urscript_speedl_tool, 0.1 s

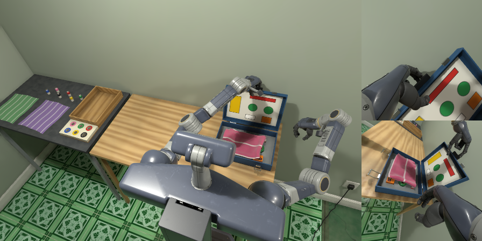R 523 1062 798, 0 100 0, -69 0 72, 20, tips 15 29 125, 24 64 126, 6 64 125, -10 40 66, -21 39 60. L 325 954 1056, 22 94 27, -60 34 -72, 41, tips 15 -20 124, 24 -76 125, 7 -76 125, -10 -41 66, -21 -39 59. Base. Camera 1250, -7 74 67, 99 10 0

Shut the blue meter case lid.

speedl(in_tool([0.000, 0.000, 0.000, 0.00, 0.00, 0.00]), a=5) # right
rq_move(201) # right
set_thumb([0.000, 0.000, 0.000]) # right
set_index([0.000, 0.000, 0.000]) # right
set_middle([0.000, 0.000, 0.000]) # right
set_ring([0.000, 0.000, 0.000]) # right
set_little([0.000, 0.000, 0.000]) # right
speedl(in_tool([0.038, 0.087, -0.069, 0.00, 0.00, 0.00]), a=5) # left
rq_move(167) # left
set_thumb([0.000, 0.000, 0.000]) # left
set_index([0.000, 0.000, 0.000]) # left
set_middle([0.000, 0.000, 0.000]) # left
set_ring([0.000, 0.000, 0.000]) # left
set_little([0.000, 0.000, 0.000]) # left
set_base([0.000, 0.000, 0.00])
